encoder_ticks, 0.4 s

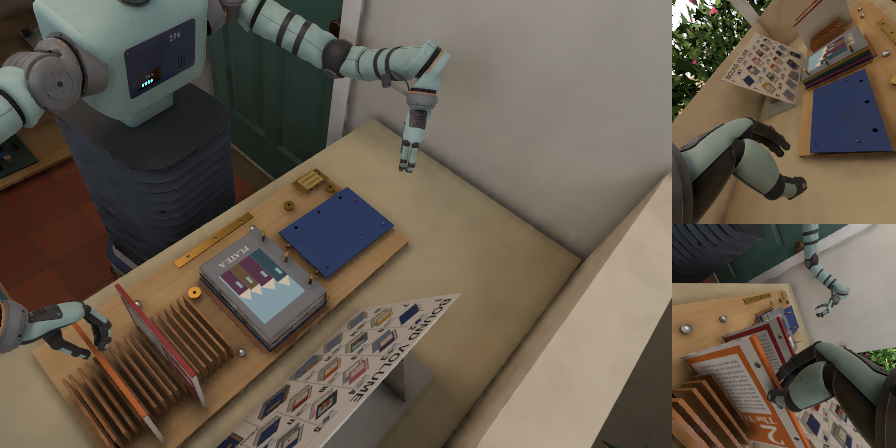R joints 31 89 -10 74 157 -94 -71, 505 -497 167, 38 2 -92, 11 99 7, 9, tips 13 28 105, 18 50 105, 4 50 105. L joints 73 33 -11 66 100 -112 3, 658 175 168, 0 0 -100, -53 85 0, 39, tips 12 -14 104, 18 -65 105, 4 -65 106. Torso joints 184. Base. Camera 909 -555 858, -29 55 -78, 81 58 10
2399,3059,1938,2885,3838,978,1239,9,13,28,105,18,50,105,4,50,105,2882,2424,1924,2794,3186,777,2084,39,12,-14,104,18,-65,105,4,-65,106,184,0,0,2048

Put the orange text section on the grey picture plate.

2380,3046,1964,2891,3822,978,1243,9,13,28,105,18,50,105,4,49,105,2885,2427,1924,2798,3190,773,2091,39,12,-13,104,18,-66,105,4,-66,106,181,0,0,2048
